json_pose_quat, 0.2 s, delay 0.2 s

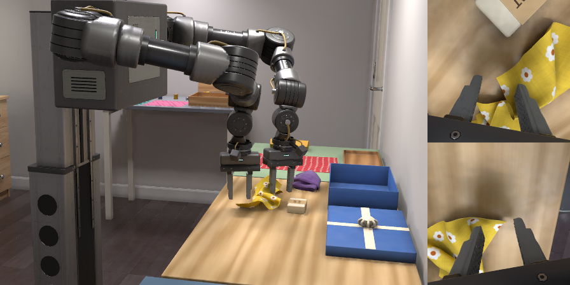R 385 87 42, 2 0 -100, -95 -32 -2, 39. L 483 211 36, -2 -1 -100, -83 -56 2, 43. Base. Camera 757 -1477 523, -27 94 -20, 96 28 1
{"right": {"position": [0.385, 0.087, 0.042], "rotation": [0.004, -0.811, 0.585, -0.008], "gripper": 0.039}, "left": {"position": [0.483, 0.211, 0.036], "rotation": [0.010, 0.882, -0.471, -0.006], "gripper": 0.043}, "base": [0.000, 0.000, 0.000]}

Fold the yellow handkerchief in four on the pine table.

{"right": {"position": [0.384, 0.086, 0.013], "rotation": [0.006, -0.811, 0.585, -0.008]}, "left": {"position": [0.481, 0.210, 0.012], "rotation": [0.009, 0.882, -0.471, -0.004]}}
